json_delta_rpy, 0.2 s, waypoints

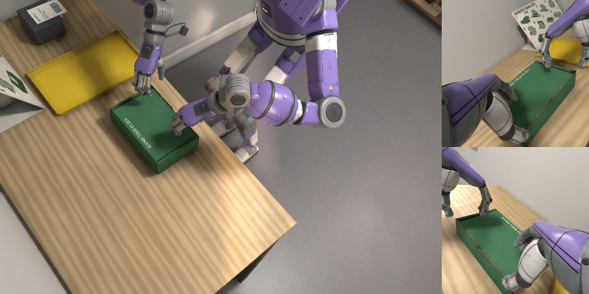R 507 20 128, -6 17 -98, 91 42 2, 60, tips 15 9 124, 21 84 126, 4 84 125, -13 85 122. L 497 191 126, -4 -18 -98, -95 31 -1, 61, tips 15 -9 124, 21 -84 126, 4 -85 125, -12 -85 122. Base. Camera 954 707 1201, -39 -32 -87, -78 61 13

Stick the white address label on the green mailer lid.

{"right": {"position": {"x": -0.4, "y": -3.8, "z": 5.1}, "rotation": {"roll": -0.1, "pitch": 0.2, "yaw": 0.0}, "grip": 0.63, "thumb": {"thumb_x": 0.1, "thumb_y": 0.1, "thumb_z": 0.0}, "index": {"index_x": 0.0, "index_y": -0.5, "index_z": -0.1}, "middle": {"middle_x": 0.0, "middle_y": -0.1, "middle_z": 0.0}, "ring": {"ring_x": 0.0, "ring_y": -0.1, "ring_z": 0.1}}, "left": {"position": {"x": -0.5, "y": 3.5, "z": 5.7}, "rotation": {"roll": 0.0, "pitch": 0.2, "yaw": 0.0}, "thumb": {"thumb_x": 0.1, "thumb_y": -0.1, "thumb_z": 0.1}, "index": {"index_x": 0.0, "index_y": -0.4, "index_z": 0.0}, "middle": {"middle_x": 0.0, "middle_y": 1.0, "middle_z": 0.0}, "ring": {"ring_x": 0.0, "ring_y": -0.2, "ring_z": 0.0}}, "base": {"forward": -0.1, "left": -0.1, "turn_left": 0.0}}
